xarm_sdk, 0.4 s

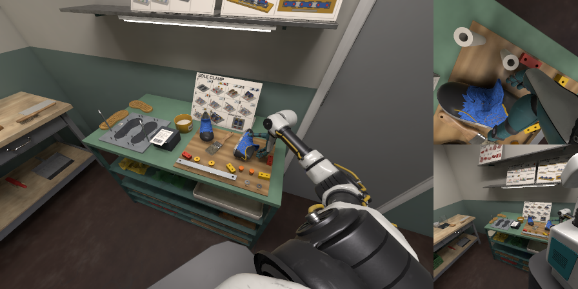R 470 -509 83, 70 41 -59, -51 -29 -81, 96, tips 15 -11 123, 21 104 124, 4 105 125, -13 106 122, -28 104 102. Base. Head -30 45. Camera 65 -47 670, 61 -35 -71, -50 -87 0
arm.set_servo_cartesian([470.1, -508.9, 82.8, -125.9, 0.0, -60.0])
arm.set_gripper_position(850)
arm.move_thumb(14.9, -11.0, 123.0)
arm.move_index(20.8, 104.3, 124.3)
arm.move_middle(3.8, 105.2, 125.0)
arm.move_ring(-12.5, 105.5, 121.6)
arm.move_little(-28.1, 103.7, 102.5)
base.move(0.0, 0.0, 0.0)
head.move(-30.0, 44.9)

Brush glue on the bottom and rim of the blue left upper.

arm.set_servo_cartesian([467.2, -510.3, 70.5, -123.4, -0.2, -60.0])
arm.set_gripper_position(648)
arm.move_thumb(14.8, 6.0, 124.0)
arm.move_index(20.8, 88.3, 125.3)
arm.move_middle(3.8, 92.2, 125.0)
arm.move_ring(-12.5, 93.5, 121.6)
arm.move_little(-28.1, 95.7, 106.5)
base.move(-0.1, -0.1, 0.0)
head.move(-29.9, 44.9)
